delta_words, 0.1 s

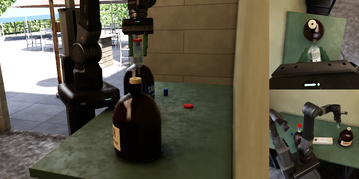R 8 133 972, -3 95 -31, -99 0 11, 39. Camera 1204, -1 27 96, 100 4 0

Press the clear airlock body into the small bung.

R left 4 up 23 near 48 ccw 3 close 38
